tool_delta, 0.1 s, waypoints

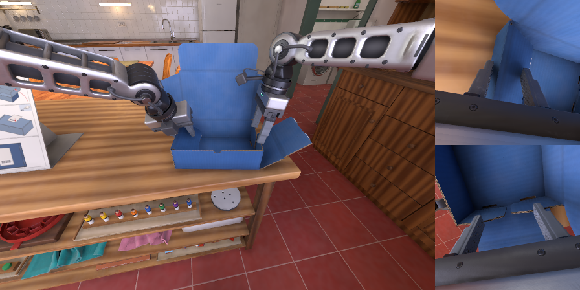R 122 250 392, -15 99 0, 0 0 100, 77. L -106 272 410, 19 86 48, 98 -21 0, 43. Base. Head 0 38. Camera 333, 0 61 79, 100 0 0

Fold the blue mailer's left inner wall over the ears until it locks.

R497501509499500499501 L492494515515499508490 B500500500 E502500
